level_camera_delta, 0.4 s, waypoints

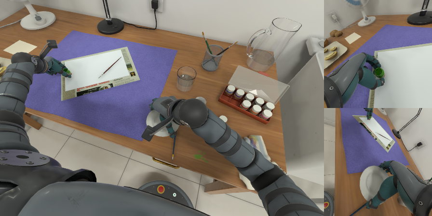R 0 468 236, 0 100 -1, -52 1 86, 96, tips 15 -19 119, 22 109 122, 4 106 125, -12 104 121, -28 102 103. L -459 508 512, 26 94 23, 66 0 -75, 36, tips 15 -23 124, 23 -73 125, 6 -74 125, -10 -40 65, -21 -39 59. Camera 1281, 0 85 53, 100 0 0

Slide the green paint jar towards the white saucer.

R450504543501500500500t498508502i499493502m500494501r501495501l500500500 L500500500500500500487t500494500i500508500m500507500r500500501l500500501
